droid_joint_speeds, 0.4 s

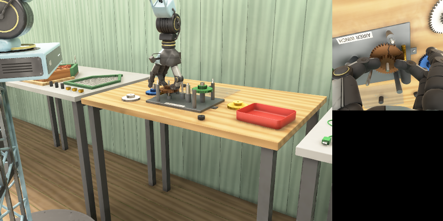R joints -2 44 26 113 -32 30 -68, 611 235 64, -2 3 -100, -45 89 4, 29, tips 0 -28 158, 30 100 174, 0 25 159, -30 101 174. Torso joints 544. Base. Camera 354 -1092 387, 17 94 -30, 98 -19 -3

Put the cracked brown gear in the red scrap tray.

[0.14, -0.24, 0.17, 0.01, 0.17, 0.23, -0.08, 0.91, 0.000, 0.000, 0.000, 0.000, -0.011, 0.006, 0.000, 0.000, 0.000, 0.000, -0.010, 0.003, 0.000, 0.000, 0.000, 0.000]
